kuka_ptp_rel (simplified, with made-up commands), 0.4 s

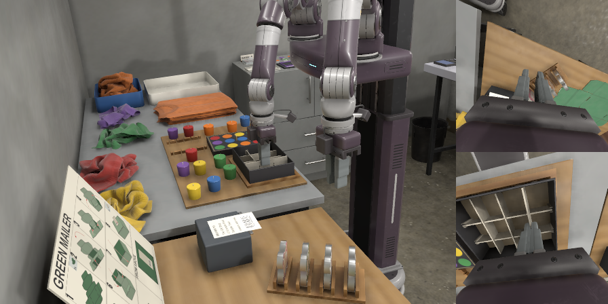R joints -50 68 13 70 0 29 50, 363 179 60, 0 0 -100, 0 100 0, 1. L joints 54 55 -2 100 -1 27 -42, 314 543 159, 0 1 -100, -20 98 1, 16. Torso joints 826. Base. Camera 746 1337 634, -21 -89 -40, -96 26 -8

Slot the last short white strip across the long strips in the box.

R: PTP_REL {A1 0.07, A2 1.46, A3 -0.09, A4 -1.18, A5 0.00, A6 -0.18, A7 -0.06}
R: GRIP(0.0)
L: PTP_REL {A1 0.00, A2 0.05, A3 -0.01, A4 -0.07, A5 0.00, A6 0.05, A7 0.00}
